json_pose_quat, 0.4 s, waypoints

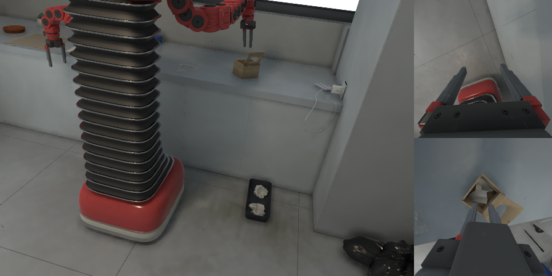R 657 -421 825, 12 -12 -99, -27 -96 9, 26. L 291 617 650, 1 0 -100, 95 -31 1, 80. Camera -1217 -635 1290, 84 18 -52, 26 -96 9
{"right": {"position": [0.657, -0.421, 0.825], "rotation": [0.052, 0.988, -0.131, 0.065], "gripper": 0.026}, "left": {"position": [0.291, 0.617, 0.650], "rotation": [0.001, 0.811, 0.586, 0.004], "gripper": 0.080}}

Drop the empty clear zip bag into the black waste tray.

{"right": {"position": [0.636, -0.265, 0.764], "rotation": [0.029, 0.997, -0.072, -0.004]}, "left": {"position": [0.292, 0.617, 0.650], "rotation": [0.001, 0.811, 0.585, 0.003]}}
